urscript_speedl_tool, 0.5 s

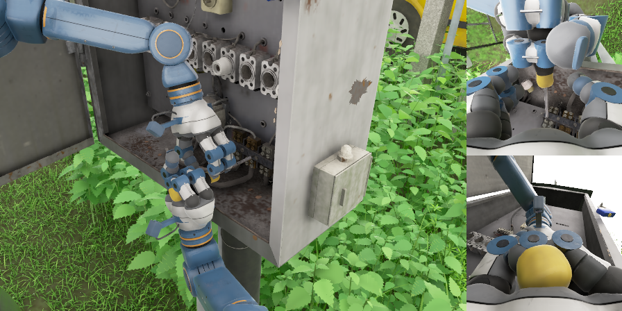R -90 390 636, -19 -95 24, 65 -31 -70, 0, tips 0 -20 119, 16 -16 71, -16 -15 78. L -50 407 673, 25 93 -25, -66 35 67, 59, tips 0 41 116, 15 -40 117, -15 -39 118. Camera 543, 0 50 86, 100 -1 0

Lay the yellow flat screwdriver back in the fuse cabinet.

speedl(in_tool([0.000, 0.000, 0.000, 0.00, 0.00, 0.00]), a=5) # right
rq_move(228) # right
set_thumb([0.000, 0.000, 0.000]) # right
set_index([0.000, 0.000, 0.000]) # right
set_middle([0.000, 0.000, 0.000]) # right
speedl(in_tool([0.000, -0.002, 0.035, 0.00, 0.00, 0.00]), a=5) # left
rq_move(164) # left
set_thumb([0.000, -0.016, 0.000]) # left
set_index([0.000, 0.015, 0.000]) # left
set_middle([0.000, 0.015, 0.000]) # left
